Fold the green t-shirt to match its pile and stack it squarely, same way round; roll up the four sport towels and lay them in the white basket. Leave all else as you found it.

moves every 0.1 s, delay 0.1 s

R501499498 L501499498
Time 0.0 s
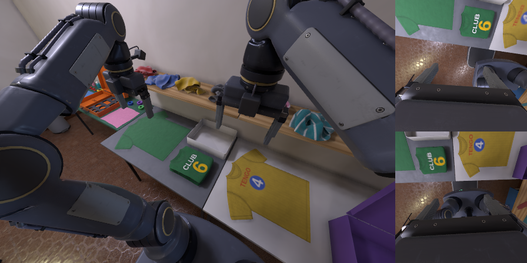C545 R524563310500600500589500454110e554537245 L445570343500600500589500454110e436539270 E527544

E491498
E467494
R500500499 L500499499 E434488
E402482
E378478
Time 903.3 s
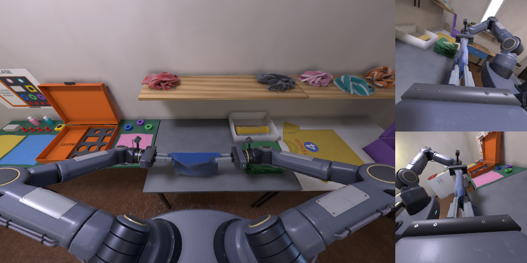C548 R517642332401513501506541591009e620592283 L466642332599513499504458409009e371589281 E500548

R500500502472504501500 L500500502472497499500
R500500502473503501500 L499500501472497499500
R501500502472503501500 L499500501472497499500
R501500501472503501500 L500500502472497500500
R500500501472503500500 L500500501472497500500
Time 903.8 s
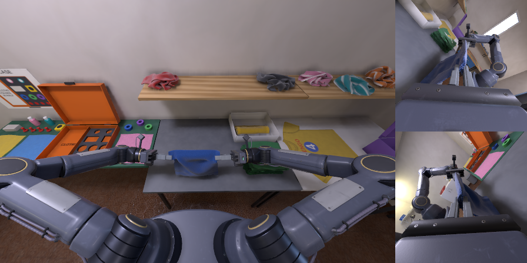C548 R517642333401511501510579561008e617588286 L466642334599511498508421439009e374585285 E500548

R500500501472504501500 L500500501472496500500
R500500501473504501500 L499500501473496500500
R501501500478503501500 L500500500478498499500
R501500500484501500500 L500500500484498499500
R501500500491501500500 L500500500492499500500
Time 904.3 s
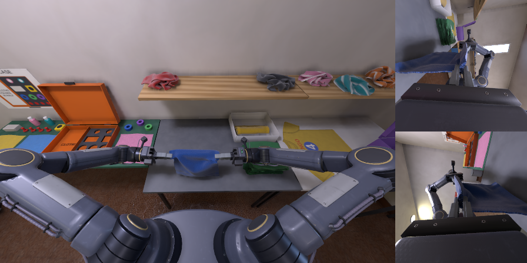C548 R517643334401510502510598516008e613583290 L466643335599510498510402483008e378582288 E500548

hold
R500499499
R500499499
hold
hold
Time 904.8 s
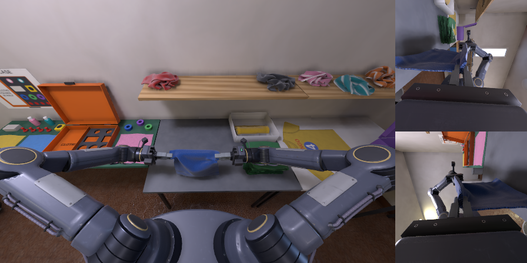C548 R517643334401510502510599508008e613583290 L466643335599510498510401490008e379581289 E500548

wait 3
R501499499500500500516
hold
hold
R500500499
hold
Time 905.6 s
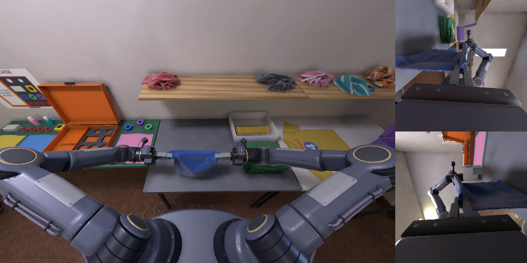C548 R517643334401510502510599509018e613583290 L466643335599510498510401490008e379581289 E500548

hold
L500499499499500500500
hold
R500499499500500500476
hold
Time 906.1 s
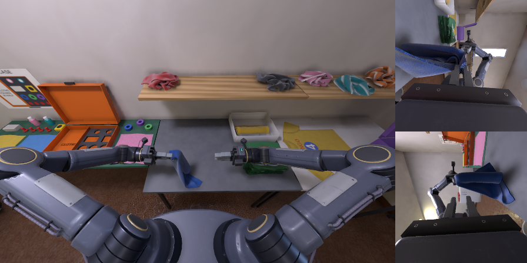C548 R517643334401510502510599508024e613583290 L466643335599510498510401491008e379581289 E500548

hold
hold
hold
hold
hold
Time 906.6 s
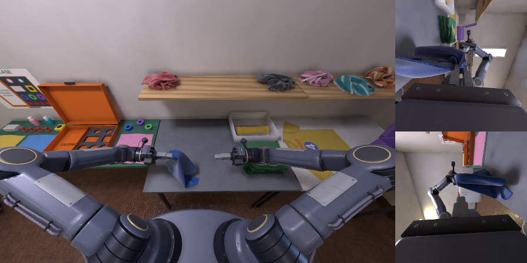C548 R517643334401510502510599508000e613583290 L466643335599510498510401491008e379581289 E500548

hold
hold
hold
hold
hold
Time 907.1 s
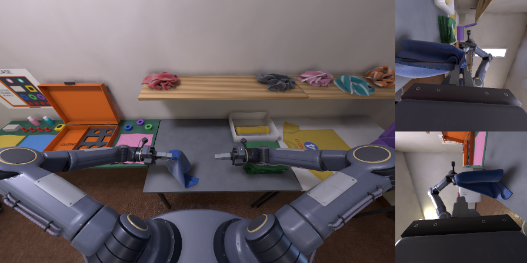C548 R517643334401510502510599508000e613583290 L466643335599510498510401491008e379581289 E500548

hold
hold
hold
hold
hold
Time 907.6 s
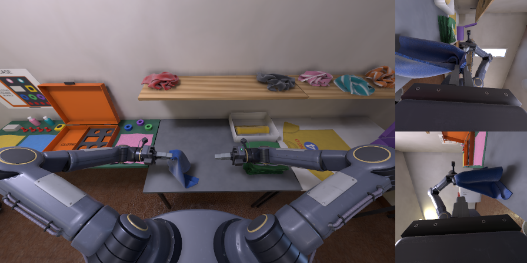C548 R517643334401510502510599508000e613583290 L466643335599510498510401491008e379581289 E500548

hold
hold
hold
hold
hold
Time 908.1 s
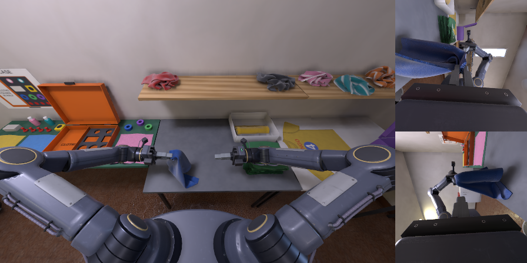C548 R517643334401510502510599508000e613583290 L466643335599510498510401491008e379581289 E500548

hold
hold
hold
hold
hold
